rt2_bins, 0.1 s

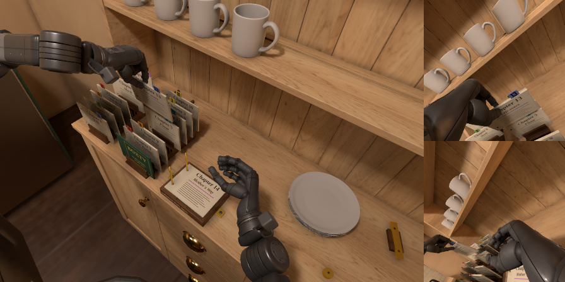R 484 -49 212, -17 99 0, 99 17 0, 19, tips 16 30 125, 21 64 126, 4 64 125, -13 64 122, -27 66 109. L 472 241 291, 30 7 -95, -93 -19 -31, 0, tips 15 -40 124, 16 -54 126, 7 -45 63, -10 -43 56, -22 -42 51. Base. Camera 219 -300 726, 45 47 -76, 75 -66 3

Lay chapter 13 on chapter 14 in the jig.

0 128 128 128 128 128 128 204 128 128 128 128 128 128 128 128 128 128 128 128 128 128 128 127 109 127 127 133 128 255 128 128 128 128 128 128 128 128 128 128 128 128 128 128 128 128 128 128
